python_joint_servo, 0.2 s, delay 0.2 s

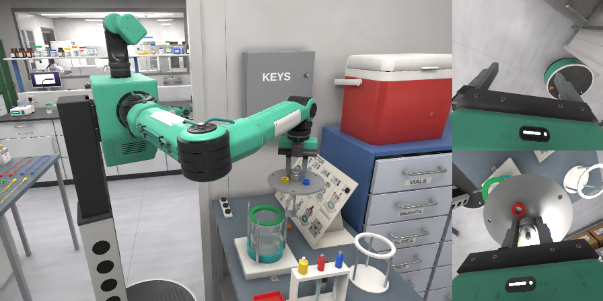R joints 99 86 -95 110 -89 94 -25, 466 -520 357, 1 -1 -100, 76 -65 1, 33. L joints 6 64 -7 86 64 -89 0, 482 626 131, 0 0 -100, 0 -100 0, 110. Torso joints 825. Base. Camera -71 -1137 736, 41 84 -35, 90 -44 -2
right.servo_j([1.730, 1.506, -1.653, 1.924, -1.550, 1.634, -0.441])
right.gripper.move(0.033)
left.servo_j([0.110, 1.110, -0.119, 1.507, 1.114, -1.545, -0.005])
left.gripper.move(0.110)
torso.move(0.825)
base.move(0.000, 0.000, 0.000)

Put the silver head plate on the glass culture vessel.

right.servo_j([1.686, 1.520, -1.638, 2.165, -1.555, 1.606, -0.060])
right.gripper.move(0.000)
left.servo_j([0.110, 1.109, -0.120, 1.506, 1.113, -1.544, -0.005])
